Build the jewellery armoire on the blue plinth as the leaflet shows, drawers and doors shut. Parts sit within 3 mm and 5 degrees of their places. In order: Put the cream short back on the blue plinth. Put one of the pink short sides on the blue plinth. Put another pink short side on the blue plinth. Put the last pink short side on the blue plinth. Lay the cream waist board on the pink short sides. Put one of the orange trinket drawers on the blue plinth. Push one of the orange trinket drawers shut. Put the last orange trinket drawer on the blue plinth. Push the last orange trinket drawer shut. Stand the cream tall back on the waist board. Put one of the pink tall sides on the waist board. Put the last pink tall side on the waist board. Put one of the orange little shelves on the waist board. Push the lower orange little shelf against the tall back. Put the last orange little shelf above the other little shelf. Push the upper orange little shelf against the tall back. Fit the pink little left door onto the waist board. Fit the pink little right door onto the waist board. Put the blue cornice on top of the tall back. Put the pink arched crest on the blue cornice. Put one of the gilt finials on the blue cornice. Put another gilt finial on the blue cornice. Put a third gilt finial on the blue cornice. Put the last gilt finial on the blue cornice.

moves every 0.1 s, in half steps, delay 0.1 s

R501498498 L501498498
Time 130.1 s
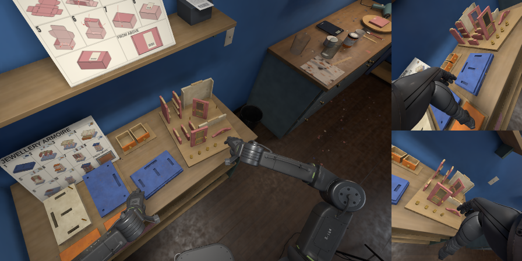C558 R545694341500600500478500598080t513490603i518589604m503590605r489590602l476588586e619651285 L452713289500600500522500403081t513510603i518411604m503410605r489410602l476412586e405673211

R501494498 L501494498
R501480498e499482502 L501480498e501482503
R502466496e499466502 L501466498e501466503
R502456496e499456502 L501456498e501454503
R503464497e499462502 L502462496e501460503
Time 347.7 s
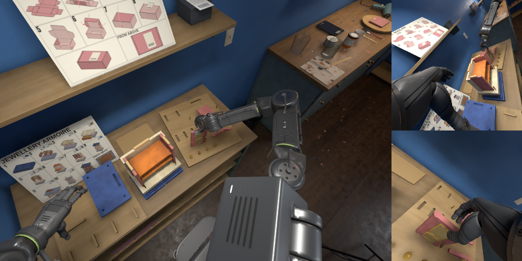C558 R513720387500600500460501592023t513521604i520556605m505557605r492534555l482533550e591641365 L421650271503598521485521403081t513523596i518399597m503398598r489398595l476402578e434626170

R503518499t500503500i500495500m500495500
Rt500503500i500495500m500494500
Rt500503500i500495500m500494500
Rt500504500i500494500m500494500
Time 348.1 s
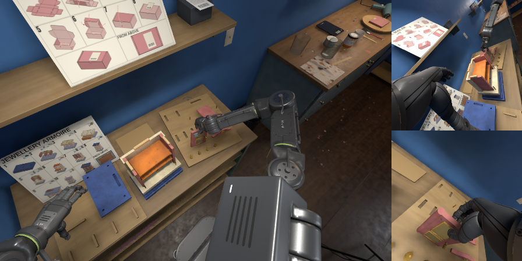C558 R513723387500600500460500592013t513524604i520550605m505550606r492534555l482533550e589643365 L421650271503598521485521403081t513523596i518399597m503398598r489398595l476402578e434626170

Ri500494500m500494500
Rt500499500i500494499m500499499
Rt501514496i498494497m499494496r500500499
Rt503528488i497489494m499488492r500500498l500500498
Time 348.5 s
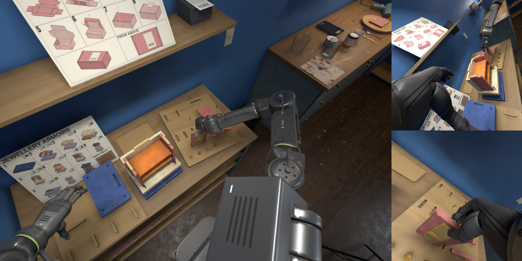C558 R513723387500600500460500592009t512523605i521545606m505546606r492534555l482533550e589643365 L421650271503598521485521403081t513523596i518399597m503398598r489398595l476402578e434626170

Rt505538480i496485492m499484490r500500497l501500498
R501498498t505536481i496484492
Ri496483491m497483490r500500498l501500498
Ri498481490r500500498
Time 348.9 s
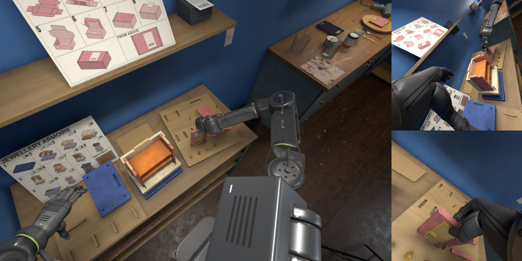C558 R513723387500600500460500592006t512527604i518546605m505546605r492534553l483533548e589643365 L421650271503598521485521403081t513523596i518399597m503398598r489398595l476402578e434626170

Rr500500498l500500498
hold
Ri497482491r500500498l500500498
Rl501499500
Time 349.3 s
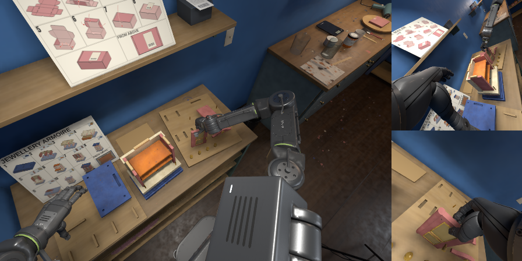C558 R513723387500600500460500592006t512527604i519546605m505545605r492534551l483533546e589643365 L421650271503598521485521403081t513523596i518399597m503398598r489398595l476402578e434626170

hold
hold
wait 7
R503480499
R503460499e507482499
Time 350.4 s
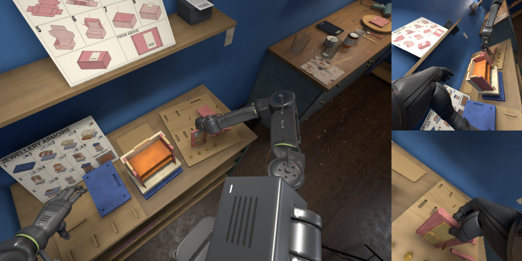C558 R513723387500600500460500592006t512527604i519546605m505546605r492533550l483532546e589643365 L421650271503598521485521403081t513523596i518399597m503398598r489398595l476402578e434626170

R501440498
R499428493
R495422473502498501500
R488420450502496501500
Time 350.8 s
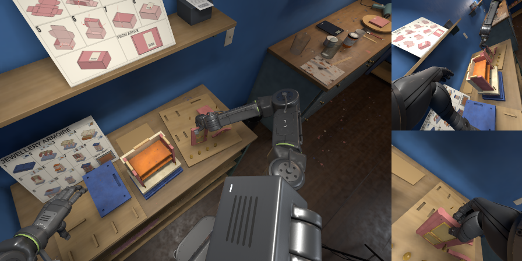C558 R513716387500600500460500592006t512527604i519546605m505546605r492533550l483532546e591640365 L421650271503598521485521403081t513523596i518399597m503398598r489398595l476402578e434626170

R478422419500494500500
R472424399500492500500
R467428386500490500500e465478513
R465430380500488500500e451472515 Le499498502
